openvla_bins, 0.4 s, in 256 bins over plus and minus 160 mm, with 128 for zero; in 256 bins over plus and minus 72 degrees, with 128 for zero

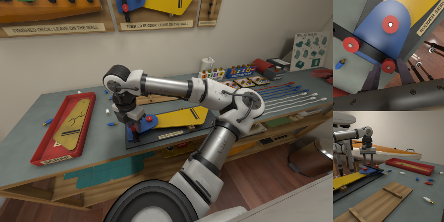R -137 68 482, 0 71 71, 89 32 -32, 38. Base. Camera 474, 0 -71 -71

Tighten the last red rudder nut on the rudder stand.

128 128 128 128 95 96 0 128 128 128
